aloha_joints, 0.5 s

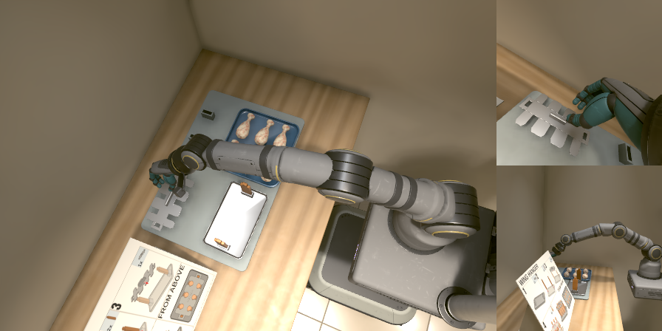R joints -14 55 -12 57 32 31 -2, 699 139 109, 3 32 -95, 100 -6 1, 20, tips 12 23 105, 18 55 105, 4 56 105. Torso joints 576. Base. Camera 329 283 964, 20 -30 -93, -93 -37 -8
[-0.250, 0.953, -0.218, 0.999, 0.559, 0.538, -0.027, 0.25, 0.012, 0.023, 0.105, 0.018, 0.055, 0.105, 0.004, 0.056, 0.105, 0.576, 0.000, 0.000, 0.000]

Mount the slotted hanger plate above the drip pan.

[-0.194, 1.065, -0.142, 0.913, 0.587, 0.525, -0.117, 0.24, 0.012, 0.023, 0.105, 0.018, 0.055, 0.105, 0.004, 0.056, 0.105, 0.576, 0.000, 0.000, 0.000]
